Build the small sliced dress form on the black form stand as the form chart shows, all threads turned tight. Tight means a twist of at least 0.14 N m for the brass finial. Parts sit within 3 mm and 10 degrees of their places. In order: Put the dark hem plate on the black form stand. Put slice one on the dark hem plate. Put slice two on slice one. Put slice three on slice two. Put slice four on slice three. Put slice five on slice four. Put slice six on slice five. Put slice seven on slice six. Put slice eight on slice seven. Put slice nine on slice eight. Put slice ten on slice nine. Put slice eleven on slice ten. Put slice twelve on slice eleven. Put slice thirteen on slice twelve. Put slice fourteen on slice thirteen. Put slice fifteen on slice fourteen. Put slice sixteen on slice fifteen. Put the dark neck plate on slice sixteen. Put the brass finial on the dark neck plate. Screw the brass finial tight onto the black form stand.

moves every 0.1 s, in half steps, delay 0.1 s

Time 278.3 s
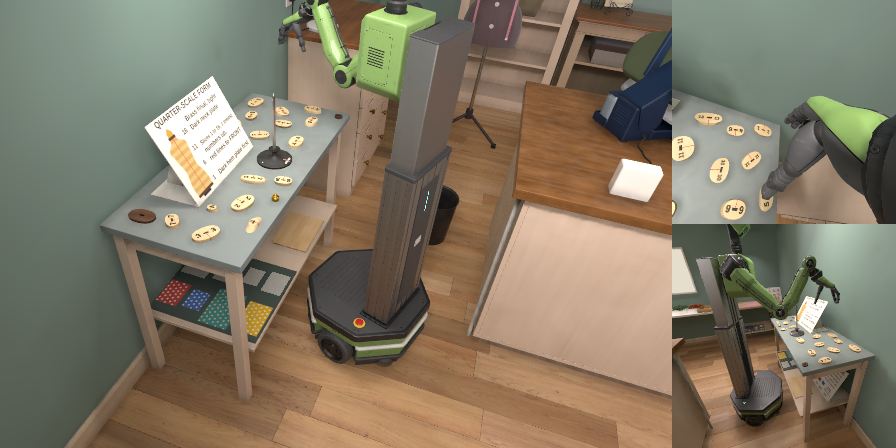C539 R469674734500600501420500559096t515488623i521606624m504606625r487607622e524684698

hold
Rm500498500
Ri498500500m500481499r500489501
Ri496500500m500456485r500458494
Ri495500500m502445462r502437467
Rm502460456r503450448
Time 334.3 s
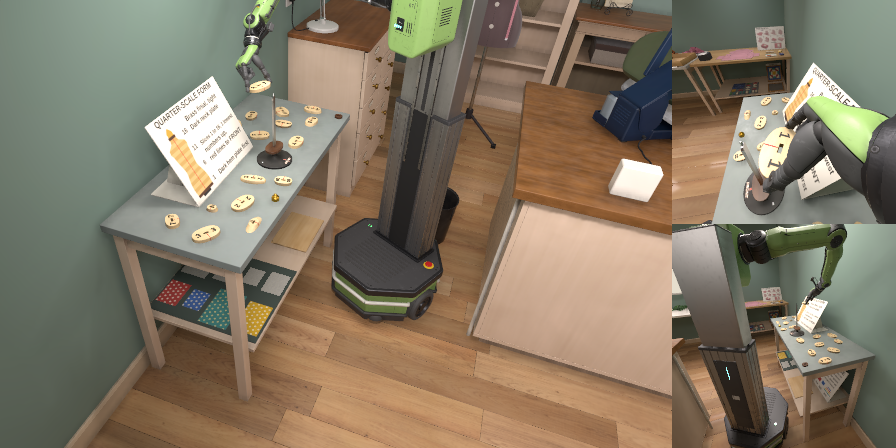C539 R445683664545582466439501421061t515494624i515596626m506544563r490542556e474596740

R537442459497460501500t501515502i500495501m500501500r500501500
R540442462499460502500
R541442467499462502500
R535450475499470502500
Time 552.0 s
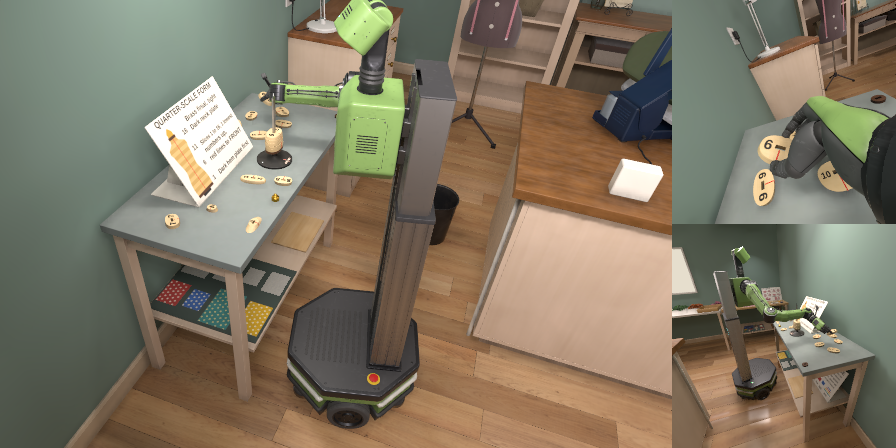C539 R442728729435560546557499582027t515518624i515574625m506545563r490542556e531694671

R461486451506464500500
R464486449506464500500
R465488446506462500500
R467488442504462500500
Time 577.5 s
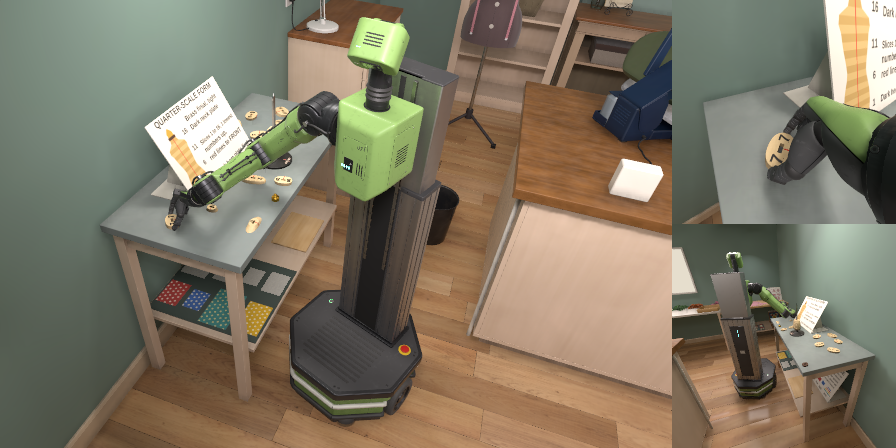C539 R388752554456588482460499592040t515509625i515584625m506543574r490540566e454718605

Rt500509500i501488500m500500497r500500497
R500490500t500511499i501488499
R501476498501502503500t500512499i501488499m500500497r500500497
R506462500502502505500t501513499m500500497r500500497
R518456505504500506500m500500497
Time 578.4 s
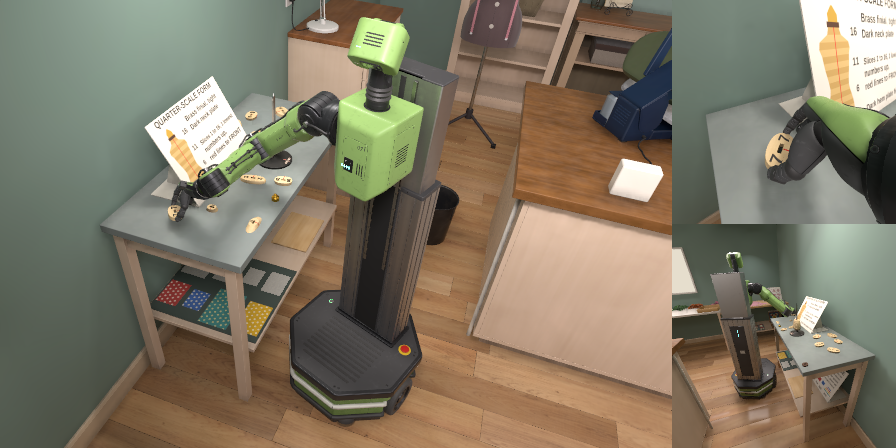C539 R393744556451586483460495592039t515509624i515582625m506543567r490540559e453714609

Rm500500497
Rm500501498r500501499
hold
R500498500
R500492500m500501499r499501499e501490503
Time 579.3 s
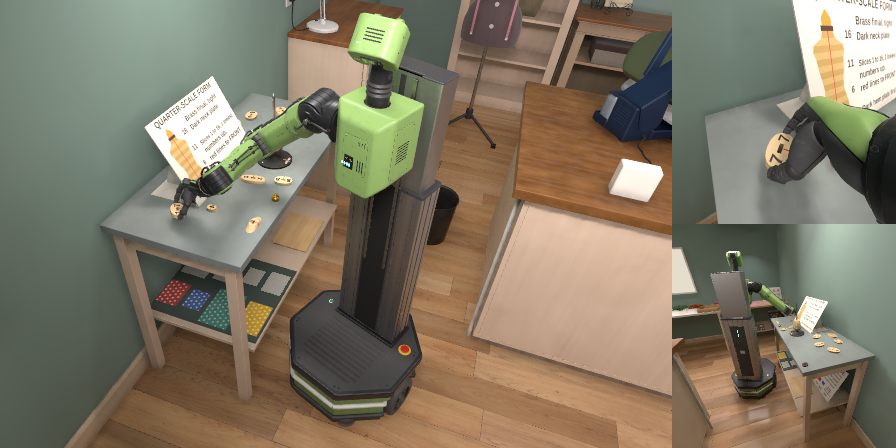C539 R394740556452586483460496592040t515509624i515582625m506545563r489543556e453709609

R500450500e499452502
R500442500e497448501
R500442500e496450500
R502446501e497450501
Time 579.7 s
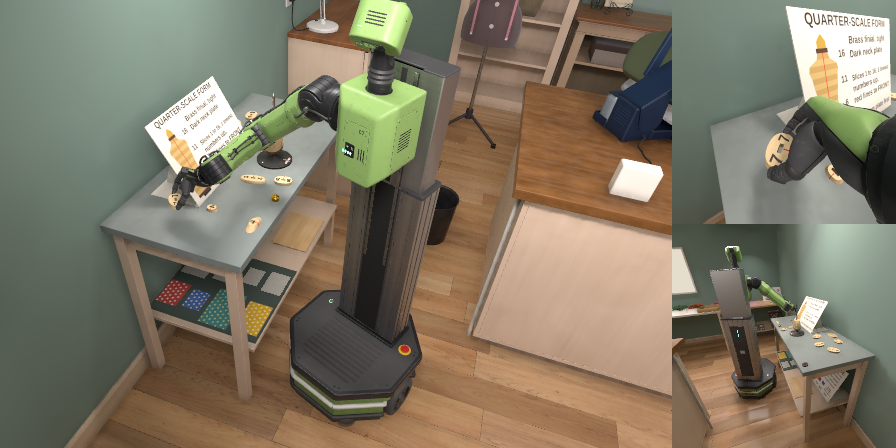C539 R394729556451586483460495592040t515509624i515582625m506545563r489543556e452699609

R502450501e499452502
R499452502e499452502
R499452502e499452502
R500452500e499452502
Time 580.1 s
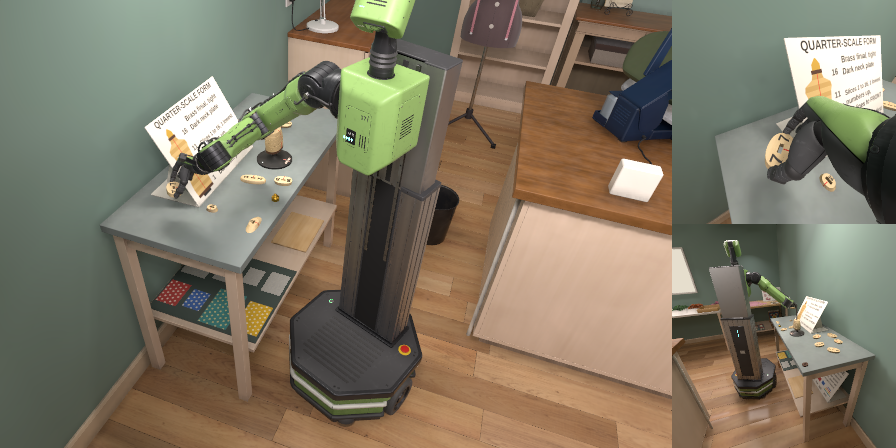C539 R394719556451586484461495592040t515509624i515582625m506545563r489543556e452689609

R500452500e499452502
R500452500e499452502
R500452500e499452502
R500452500e499452502
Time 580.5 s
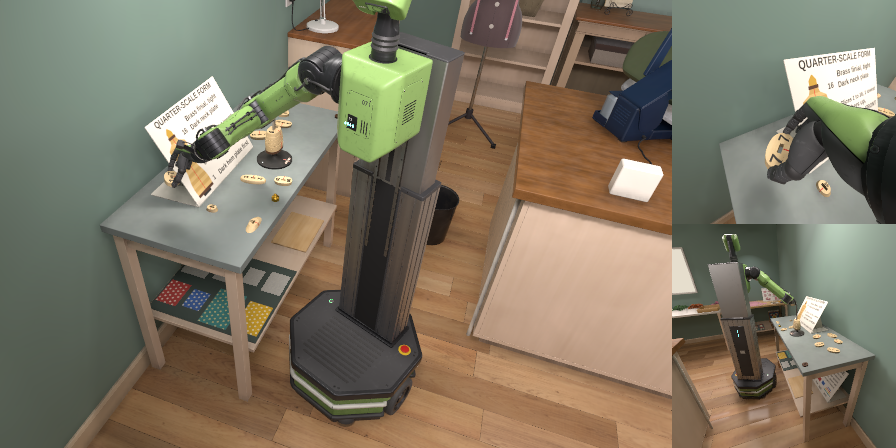C539 R394709556451586484461495592040t515509624i515582625m506545563r489543556e452679609

R500452500e499452502
R501452503e499452502
R501450503e499450502
R500450500e499452502
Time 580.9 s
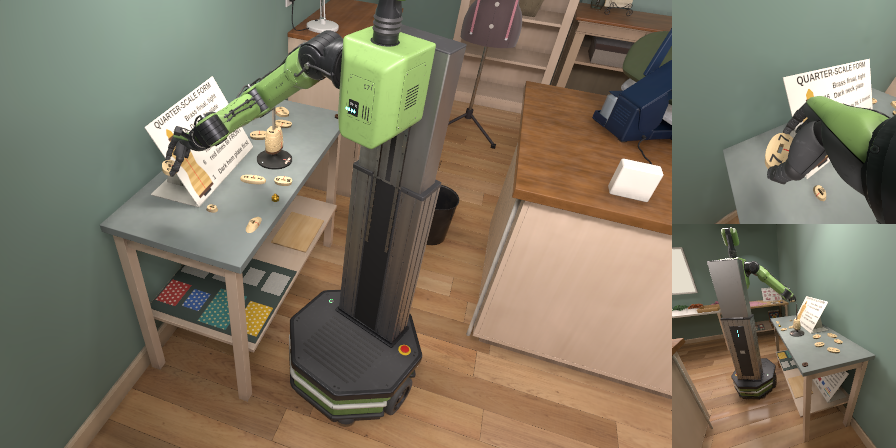C539 R394699556451586484461495592040t515509624i515582625m506545563r489543556e452669609

R500450500e499452502
R500450500e499452502
R499452502e499452502
R500452500e499452502
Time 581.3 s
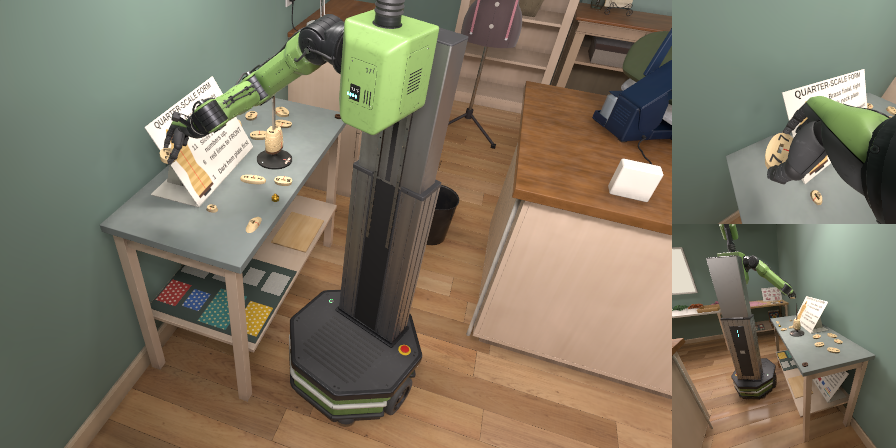C539 R394689556451586484461495592040t515509624i515582625m506545563r489543556e452659609

R500452500e499452502
R500452500e499452502
R500454500e501452503
R500462500e503454503
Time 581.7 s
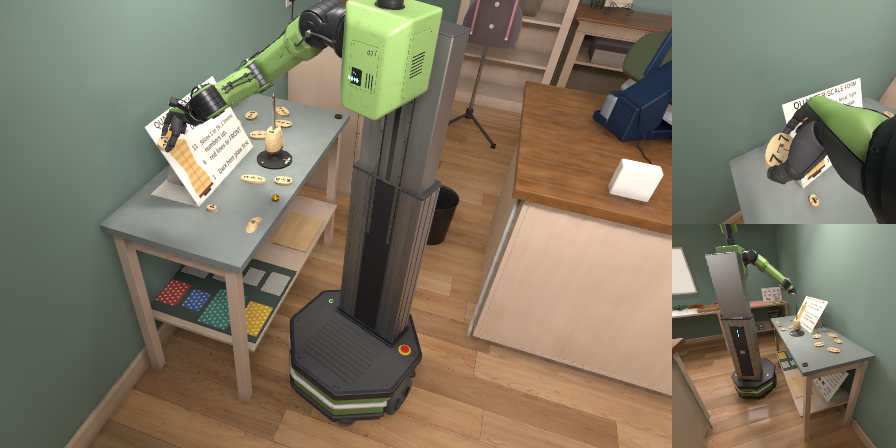C539 R394679556451586484460495592040t515509624i515582625m506545563r489543556e452649609

R501470503e505460504
R501480503e501476503
R500490500
hold
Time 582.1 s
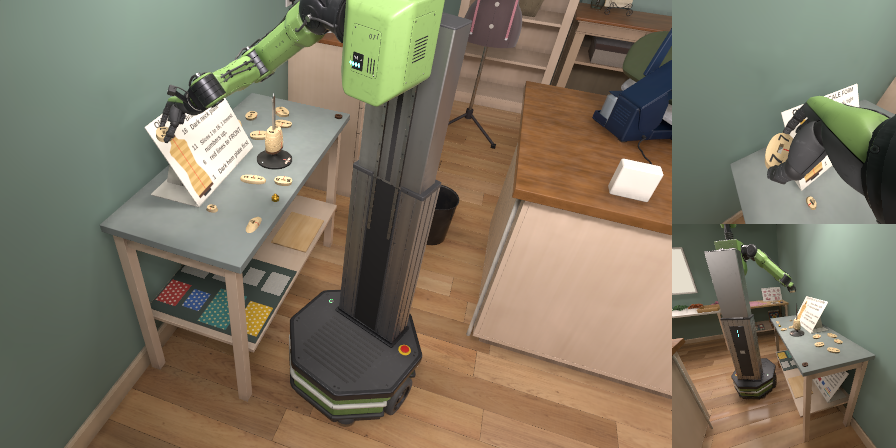C539 R394674557452586483460495592040t515509624i515582625m506545563r489543556e453644609

hold
hold
hold
hold
B500500494
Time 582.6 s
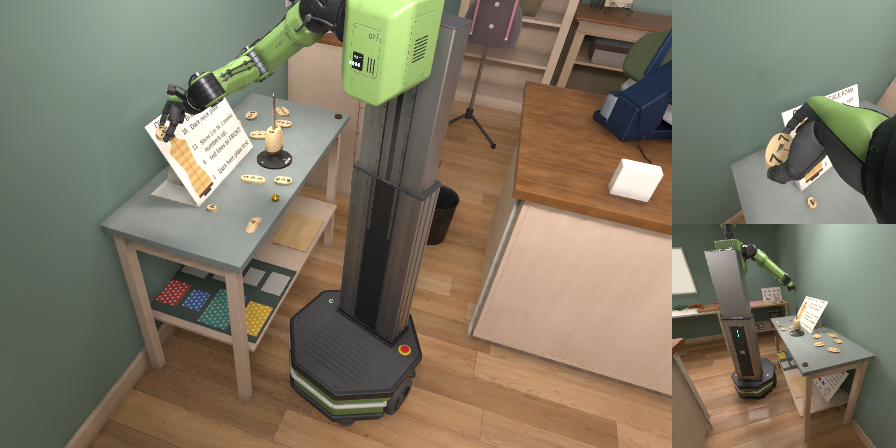C539 R394674556452586483460495592040t515509624i515582625m506545563r489543556e453644609

B500500482
B500500468
R501498503 B500500456
R503498503499500502500 B500500446
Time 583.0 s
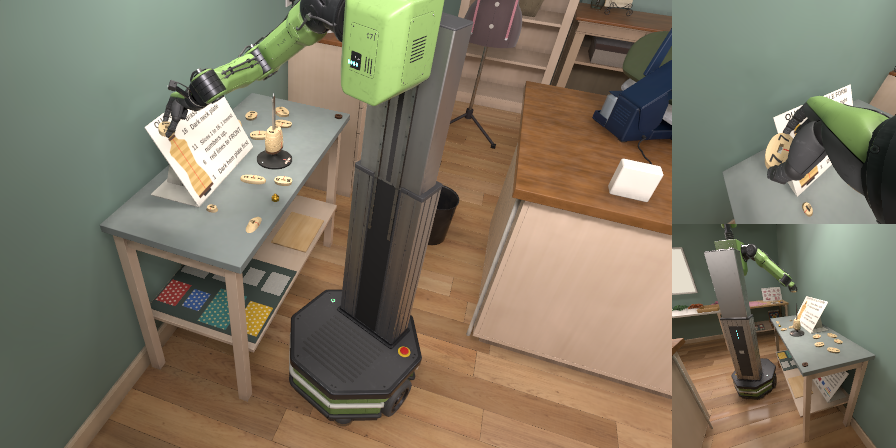C539 R394674568450586487468495595040t515509624i515582625m506545563r489543556e457644616

B500500437
R502500501 B500500430
R500500500 B500500424
B500500421
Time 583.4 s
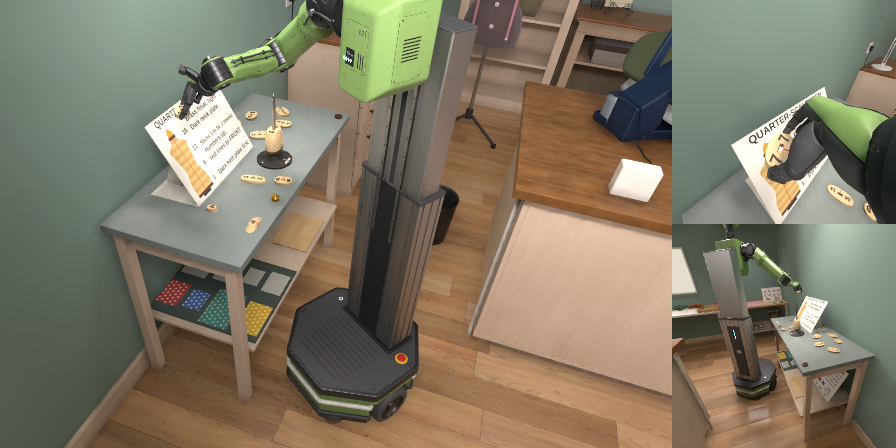C539 R400674597448585497487495599040t515509624i515582625m506545563r489543556e472643632

B500500419
B500500418
B500500420
B500500425
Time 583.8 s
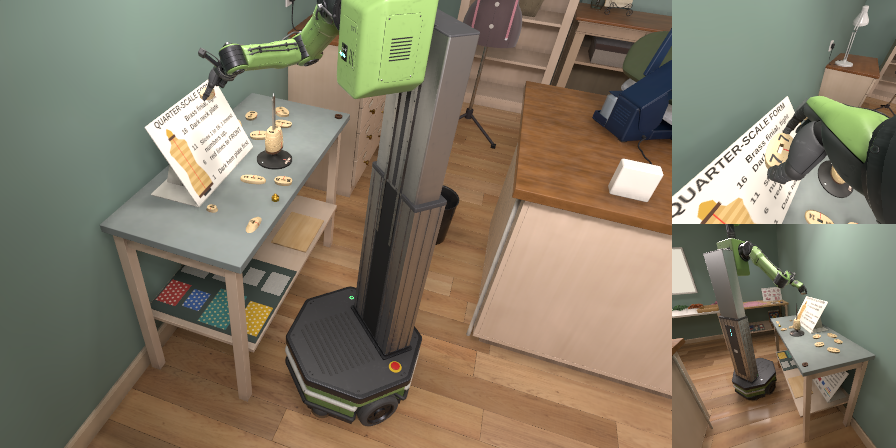C539 R415674630449585509510495599040t515509624i515582625m506545563r489543556e492643647

B500500431
B500500439
B500500449
B500500460
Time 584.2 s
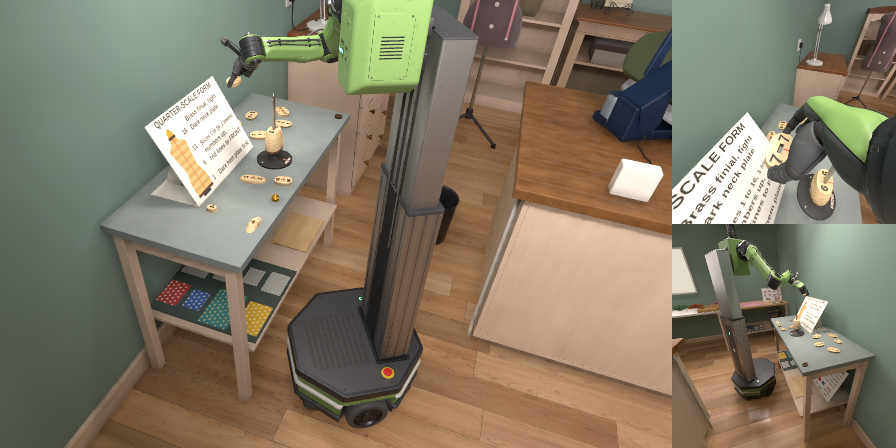C539 R431674652451585518528496596040t515509624i515582625m506545563r489543556e510643655

R499498497 B500500471
B500500484
R497498497
hold
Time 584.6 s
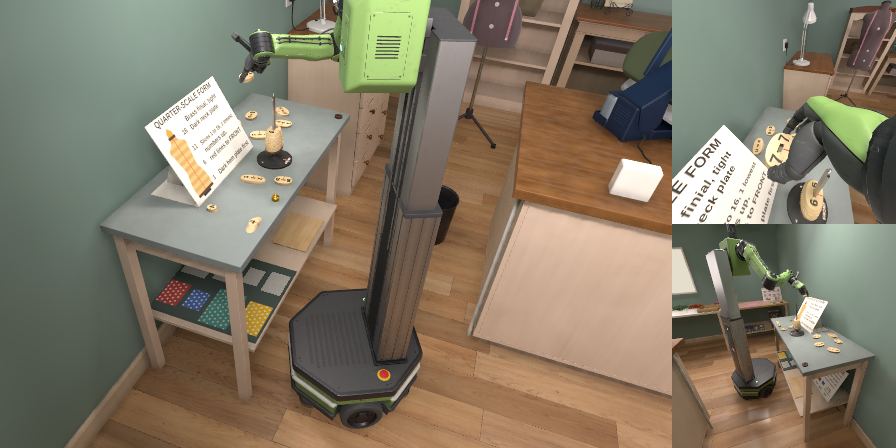C539 R436674658452585521533496594040t515509624i515582625m506545563r489543556e516643657

R498500499
hold
R502500501500500500500
hold
hold
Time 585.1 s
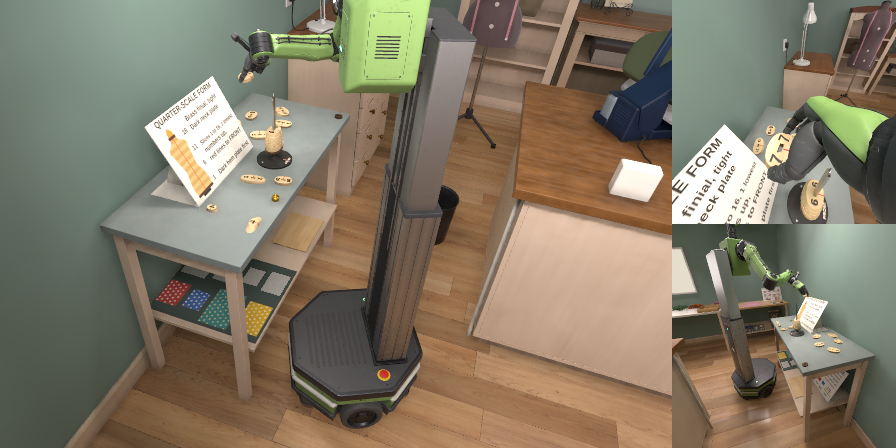C539 R436674658452586521533496594040t515509624i515582625m506545563r489543556e516644657

hold
R527504498503500499500
R557510496505500498500
R586520493
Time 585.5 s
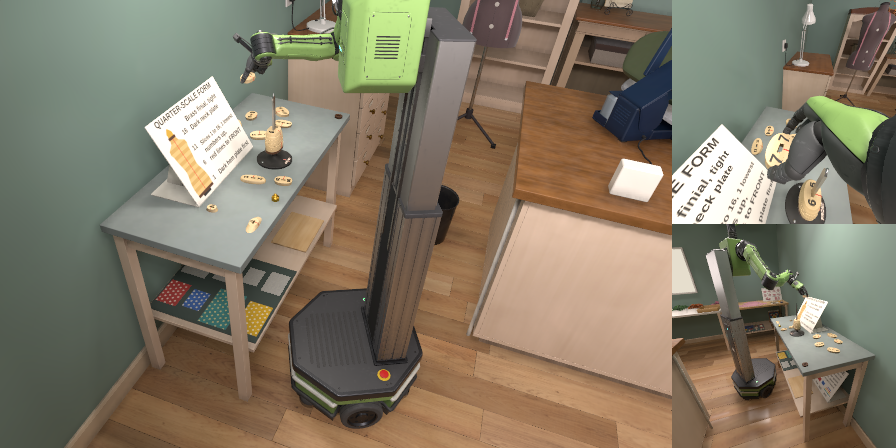C539 R441675658453586522533494594040t515509624i515582625m506545563r489543556e519641659

R597528488503498499500
R583530485498496499500
R559528486494496498500
R530518490
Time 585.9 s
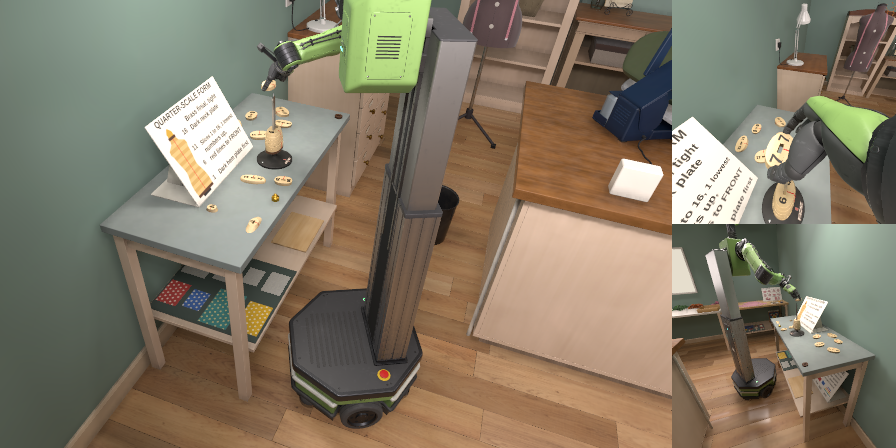C539 R458680655453586520531494595040t515509624i515582625m506545563r489543556e530632665

hold
hold
hold
hold
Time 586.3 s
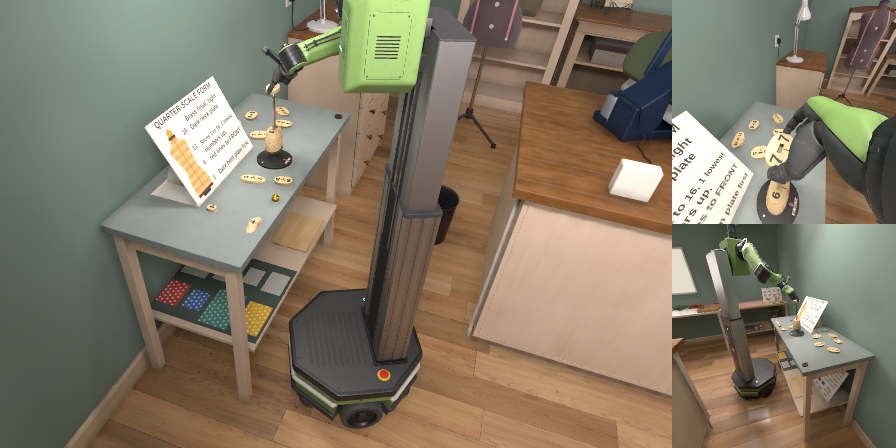C539 R459681655453586520530495595040t515509624i515582625m506545563r489543556e531632665

R500504500
R499508502499500497500
R499512502
R500512500498500499500
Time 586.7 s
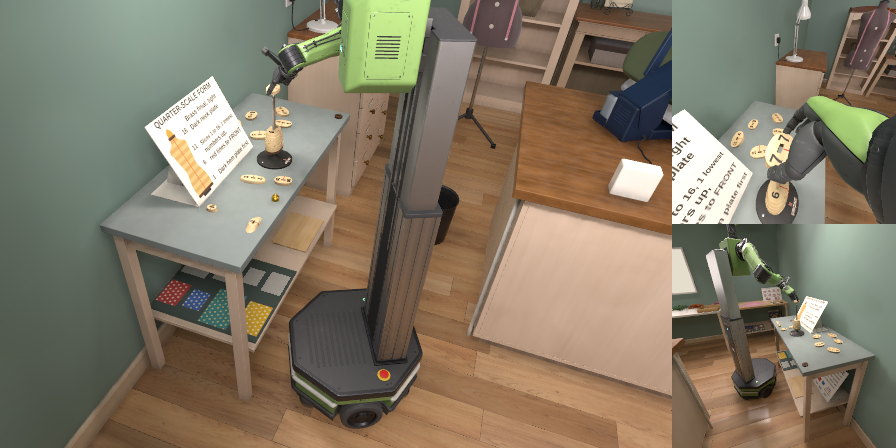C539 R459683655454587519531495595040t515509624i515582625m506545563r489543556e532633664

R500510500
R502510501498500499500
R500510500
R500508500498500499500
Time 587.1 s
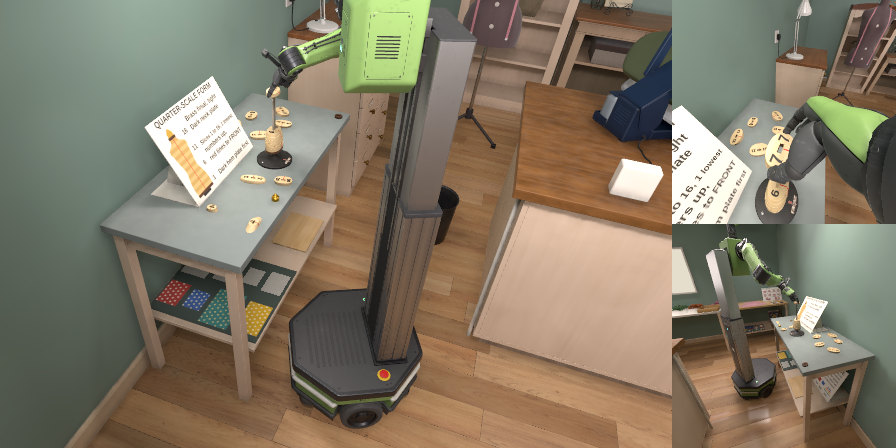C539 R459685655455587518531496595040t515509624i515582625m506545563r489543556e532633664

R500508500
R500510500497500501500
R500510500
R500510500498500499500
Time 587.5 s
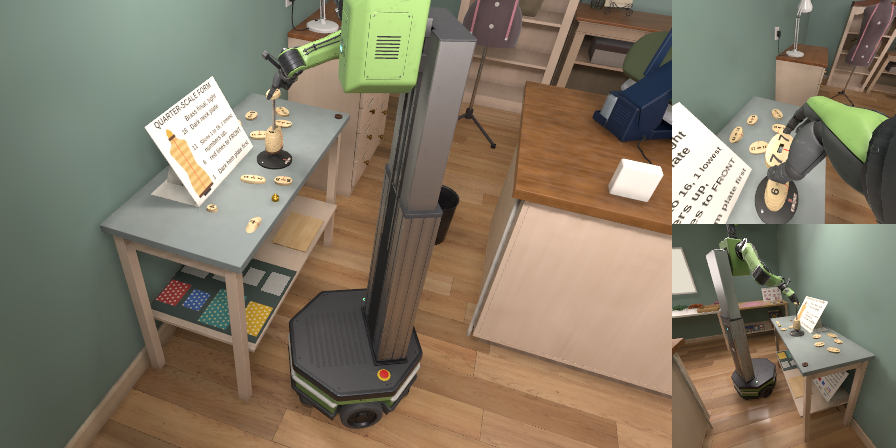C539 R459687655454587517531498595040t515509624i515582625m506545563r489543556e533634663

R500510500
R498510499498500499500
R500510500498500499500
R500512500498500499500
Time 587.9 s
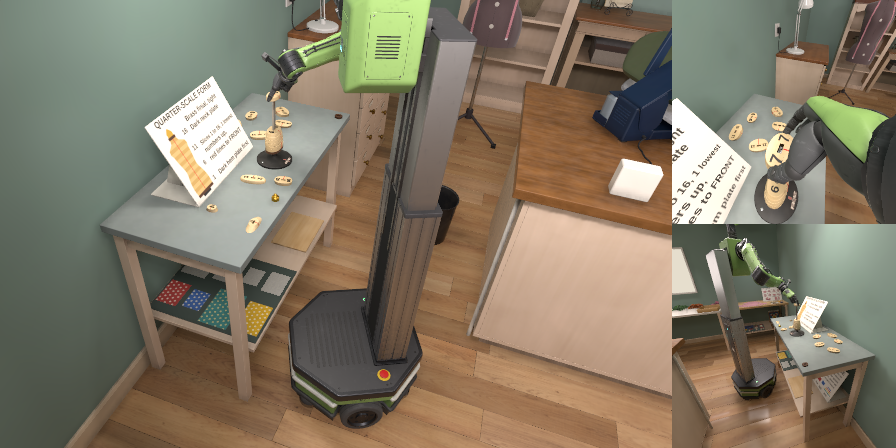C539 R459689655455588516530499595040t515509624i515581625m506545563r489543556e534635662

hold
R499504502
hold
hold
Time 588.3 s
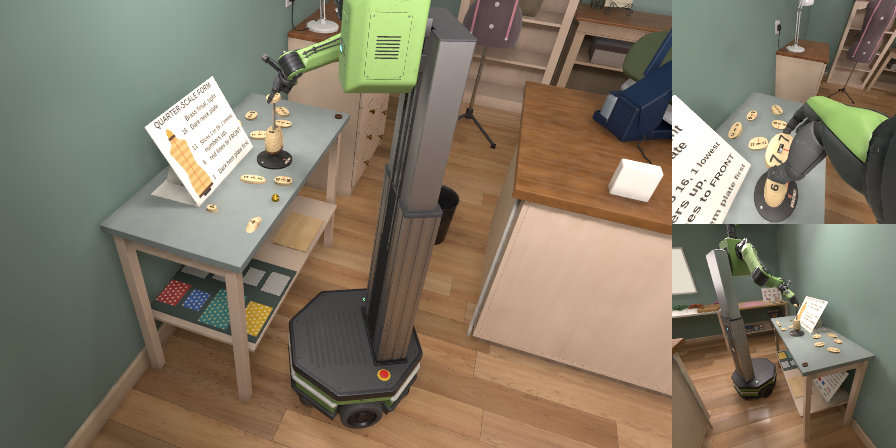C539 R459690655455588515530499595040t515508624i515581625m506545563r489543556e534635662

R499502502
R499510502e500508500
R500524500e500522500
R500538500e500538500
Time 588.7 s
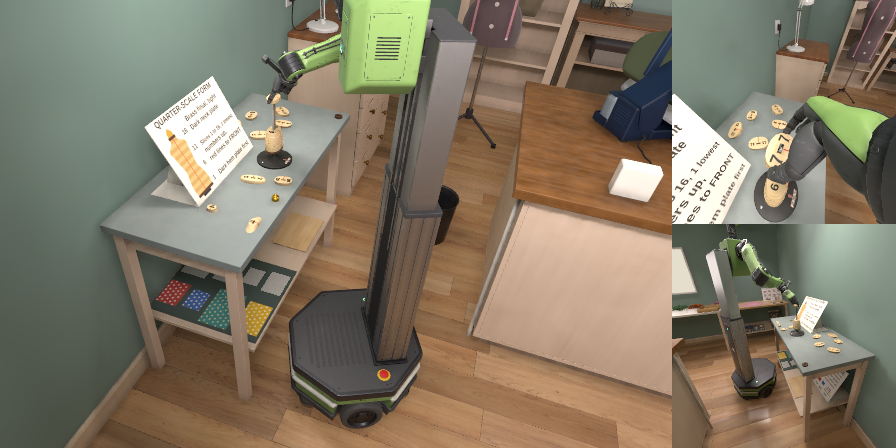C539 R460692655455588515530499595040t515508624i515581625m506545563r489543556e534637662

R499550502e501548498
R499560502e504552495
R500558500500500500500e503552497
R498554499e501550498
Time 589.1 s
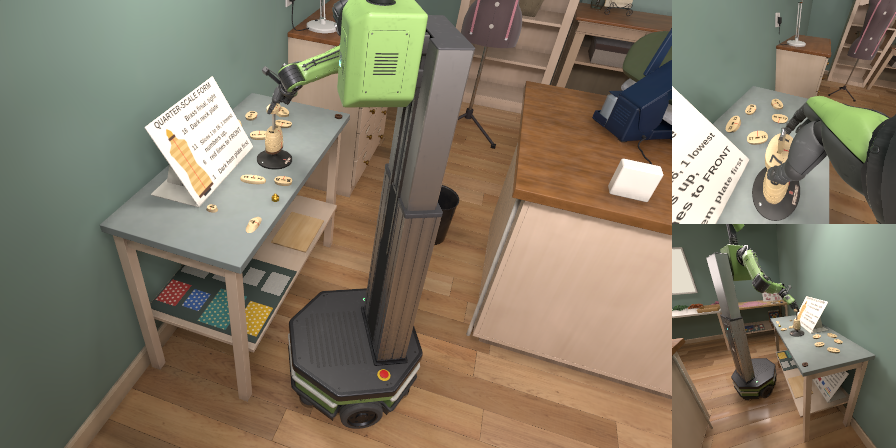C539 R460703655455588514530500595040t515508624i515581625m506545563r489543556e534648662

R498550499e501548498
R500550500e501548498
R500548500e500546500
R498548499e500546500
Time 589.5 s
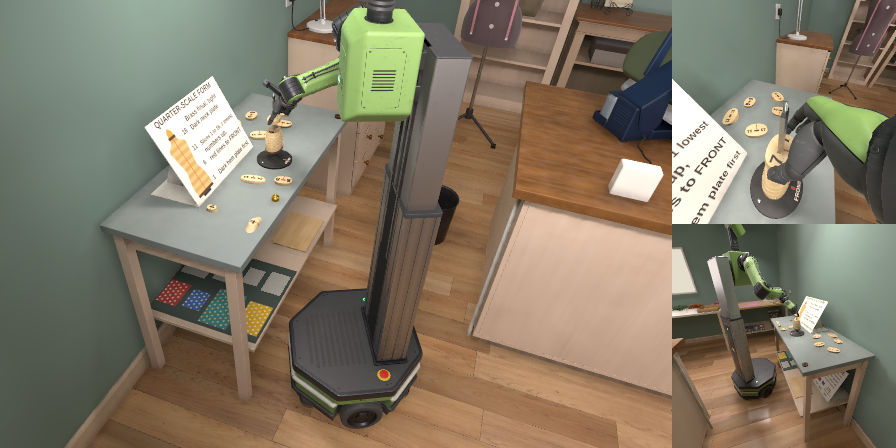C539 R459713655455588514530500595040t515508624i515581625m506545563r489543556e534658662

R500542500e499546502
R500532500e497536503
hold
hold
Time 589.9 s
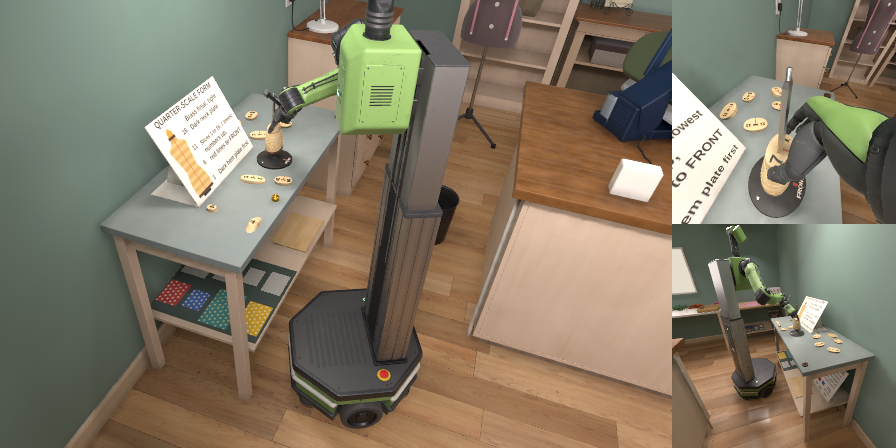C539 R460720655455588515530499595040t515508624i515581625m506545563r489543556e534665662

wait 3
Rt500507500i500494500
Rt500501500i500499500
Rt500499500i500501500
R503496499t500497500i500503500
R513476494504500501500t500497500i500504500
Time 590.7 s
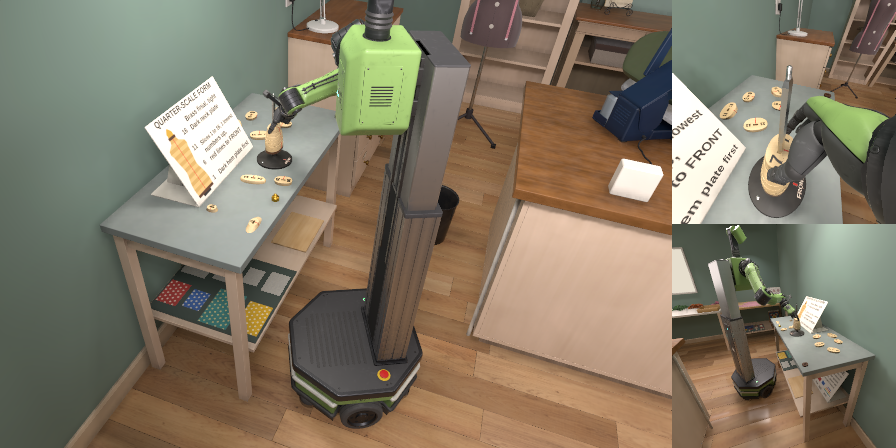C539 R460719655455588515530499595042t515506624i515582625m506545563r489543556e534665662

R526458489506500500500t500494500i500509500m500499502r500499502
R547460478507494494500t500490500i500512500m500499506r500499505
R565476470503488486500t500493500i500510500m500498507r501497506
R568502464495480481500m500499507r501498506
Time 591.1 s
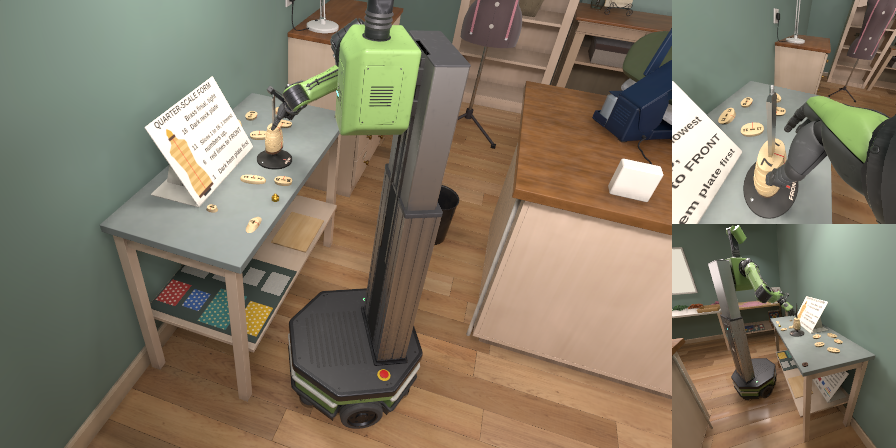C539 R467713652457589517528495596056t515498624i515594626m506544567r489542559e535657666

R558522462489476479500m500500506r500499505
R543534461487472478500
R530538460484470481500
R520538460482468485500m500500501r500500501
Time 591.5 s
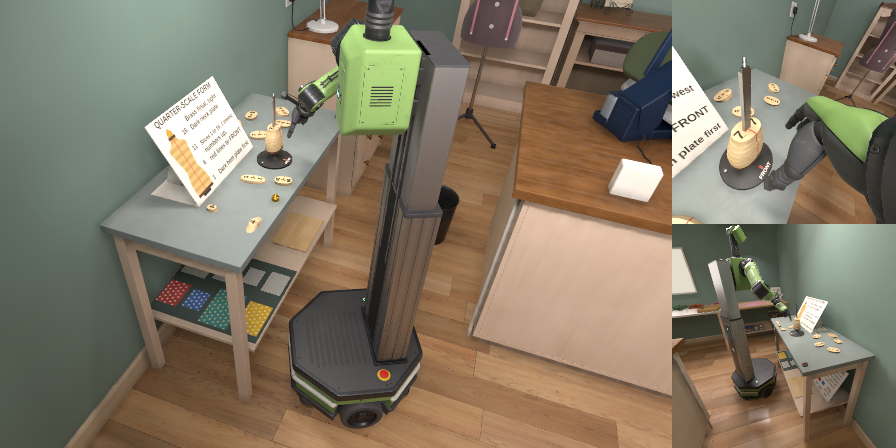C539 R478717644468595504509499600059t515496624i515597626m506544573r490540565e541653667

R513538462484468487500
R506536462485466490500
R501536464483466493500
R498534467484464496500
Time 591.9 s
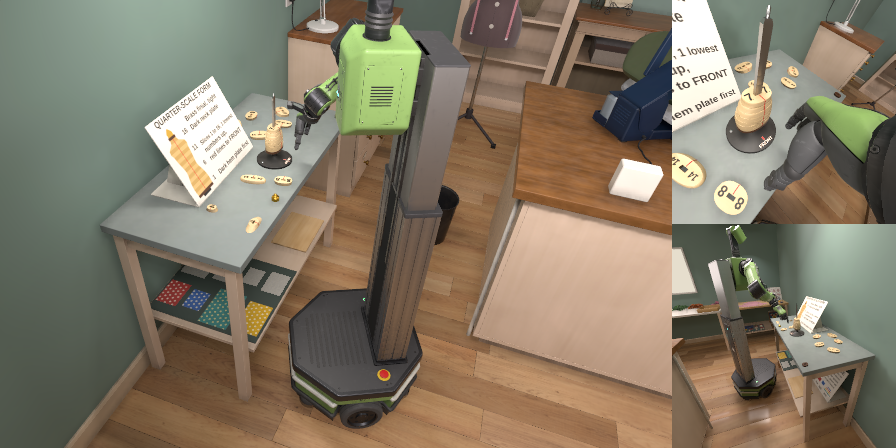C539 R481725636478597486486511598059t515496624i515597626m506543574r490540566e545653666

R493532467486464499500
R491528469487464499500
R488526470487464501500
R486526471488464504500
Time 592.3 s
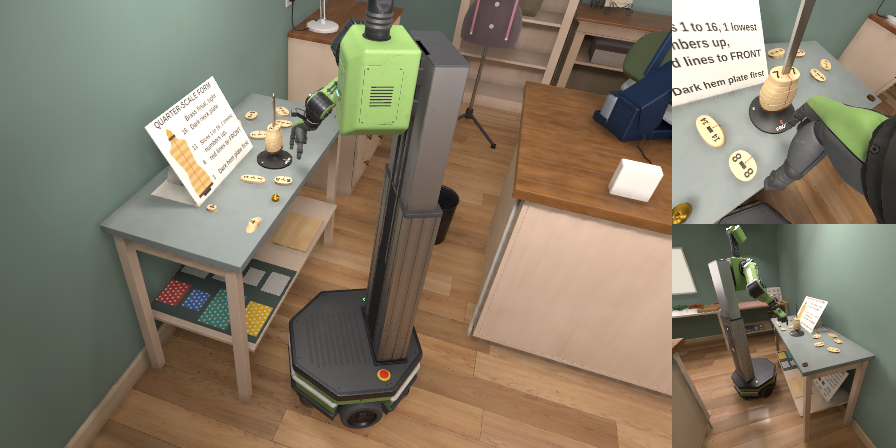C539 R479731629485595472462521590059t515496624i515597626m506543574r490540566e547652666

R482524474489464506500
R482522476491464507500
R483518478492464510500
R482516480492464510500
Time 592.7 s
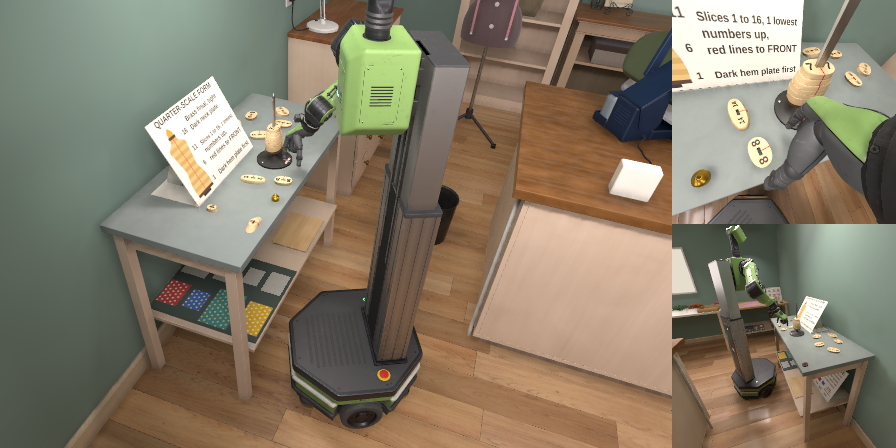C539 R476736623489592462439525576059t515496624i515597626m506543574r490540566e548653665

R483516483493464512500
R484516485495464513500
R484512487497464514500
R485510490496466516500
